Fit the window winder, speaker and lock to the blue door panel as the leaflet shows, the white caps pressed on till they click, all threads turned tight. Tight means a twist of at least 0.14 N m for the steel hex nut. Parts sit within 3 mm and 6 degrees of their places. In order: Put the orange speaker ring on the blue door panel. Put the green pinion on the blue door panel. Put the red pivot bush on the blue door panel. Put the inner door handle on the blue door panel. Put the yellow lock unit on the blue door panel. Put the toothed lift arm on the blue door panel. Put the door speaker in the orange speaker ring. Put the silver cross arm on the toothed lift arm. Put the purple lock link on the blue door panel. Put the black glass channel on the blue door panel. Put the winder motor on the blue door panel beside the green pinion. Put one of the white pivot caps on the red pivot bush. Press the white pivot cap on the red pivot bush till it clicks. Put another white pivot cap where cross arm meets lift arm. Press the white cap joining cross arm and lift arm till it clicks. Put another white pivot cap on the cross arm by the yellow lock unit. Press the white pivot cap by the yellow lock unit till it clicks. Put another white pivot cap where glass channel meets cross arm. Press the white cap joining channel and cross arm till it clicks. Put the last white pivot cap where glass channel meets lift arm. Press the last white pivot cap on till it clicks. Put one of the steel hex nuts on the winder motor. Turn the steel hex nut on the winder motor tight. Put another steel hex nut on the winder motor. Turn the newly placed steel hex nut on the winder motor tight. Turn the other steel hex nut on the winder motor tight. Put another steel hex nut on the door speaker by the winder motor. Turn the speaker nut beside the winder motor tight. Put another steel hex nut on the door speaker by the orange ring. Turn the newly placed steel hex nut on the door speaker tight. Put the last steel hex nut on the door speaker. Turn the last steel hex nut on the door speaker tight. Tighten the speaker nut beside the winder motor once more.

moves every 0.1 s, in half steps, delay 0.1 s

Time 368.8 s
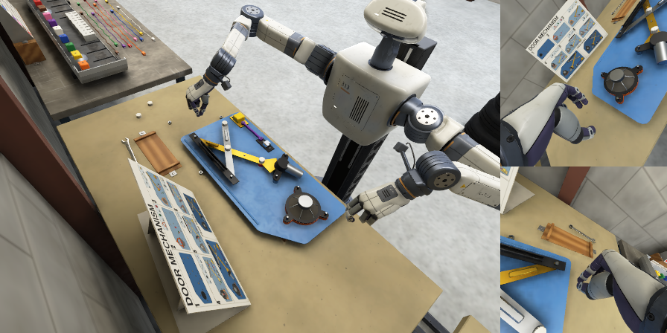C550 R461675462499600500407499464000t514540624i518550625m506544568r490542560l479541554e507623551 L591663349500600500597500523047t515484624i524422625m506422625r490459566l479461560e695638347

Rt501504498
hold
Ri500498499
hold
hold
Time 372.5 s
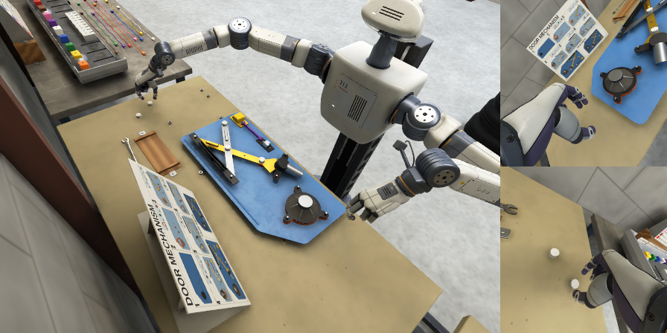C550 R400694507500600500401500486023t515521625i515573626m506544574r490540566l478539559e500632539 L592663349500600500597500524047t515484624i524422625m506422625r490459566l479461560e695638347

R499528498
R499524498
R499522498
R500520500
R500512500
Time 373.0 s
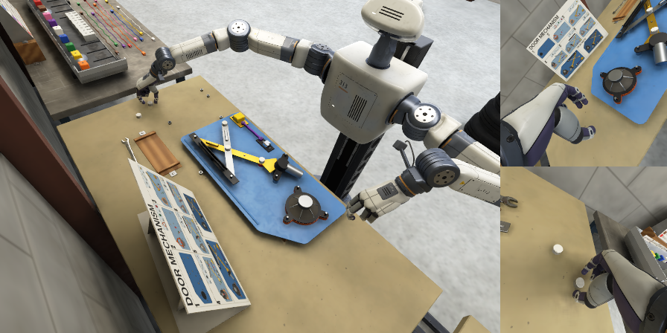C550 R399700507500600500401500486023t515521625i515573626m506544574r490540566l478539559e499634538 L592663349500600500597500524047t515484624i524422625m506422625r490459566l479461560e695638347

hold
R500502500502500499500
hold
Ri500499500
Rt500506500i500494500
hold
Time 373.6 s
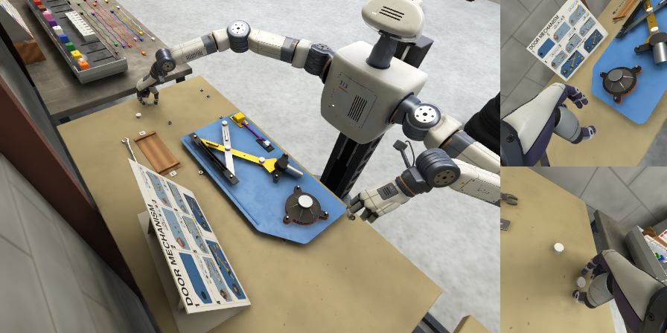C550 R399700507500600500401500486021t515522625i515573626m506544574r490540566l478539559e499634538 L592663349500600500597500524047t515484624i524422625m506422625r490459566l479461560e695638347

Rt500506500i500494500
Rt500505500i500493500
Rt500505500i501493500
Rt500505500i501493500
Rt500505500i501492500
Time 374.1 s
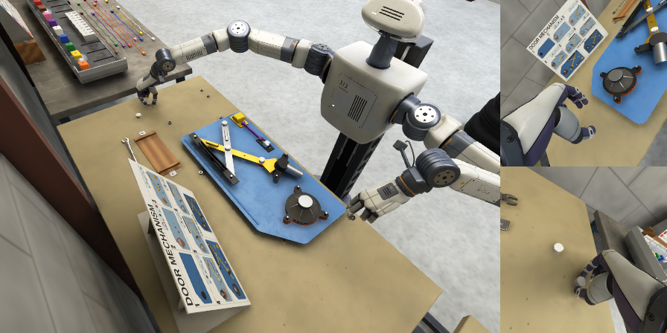C550 R399700507500600500401500486010t515530625i515565626m506544574r490540566l478539559e499634538 L592663349500600500597500524047t515484624i524422625m506422625r490459566l479461560e695638347

Rt500503499i501494498
Rt501508497i502489496m500500498r500500498l501500499
Rt501513495i502486494m500500497r500500497l501500497
Rt502515496i502487496
Rm500500497r500500497
